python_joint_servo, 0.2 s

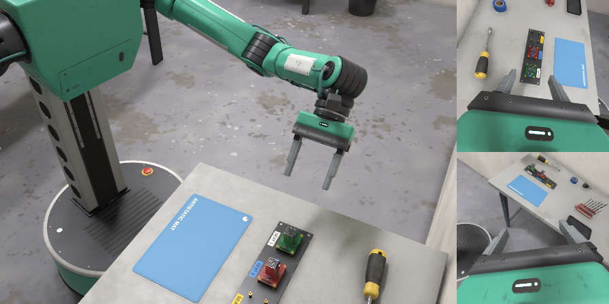R joints -10 57 55 138 -81 90 -30, 388 -401 1062, 63 45 -63, 75 -55 36, 110. L joints 69 13 -39 58 -101 81 -44, 799 41 967, 17 -70 -69, -97 -25 2, 70. Torso joints 545. Camera 1149 -515 1623, -53 52 -67, 72 69 -3
right.servo_j([-0.177, 1.002, 0.959, 2.404, -1.408, 1.575, -0.528])
right.gripper.move(0.110)
left.servo_j([1.212, 0.224, -0.682, 1.013, -1.761, 1.417, -0.774])
left.gripper.move(0.070)
torso.move(0.545)

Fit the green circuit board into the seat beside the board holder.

finish()
